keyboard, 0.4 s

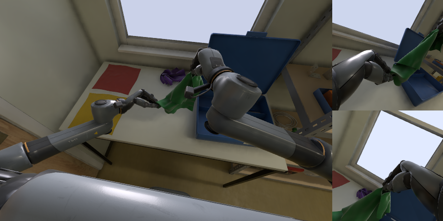R 95 318 383, -19 80 57, 4 -57 82, 0, tips 15 40 125, 24 48 124, 6 52 125, -13 47 121. L -46 509 380, 87 48 -10, -17 11 -98, 0, tips 17 -38 125, 24 -51 125, 6 -52 125, -13 -48 121. Base. Head 10 56. Camera 1479, 0 83 56, 100 0 0

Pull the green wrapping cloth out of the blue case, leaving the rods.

R> d5 f32 k5 q3 j7 L> a39 r24 w9 i6 q2 j5
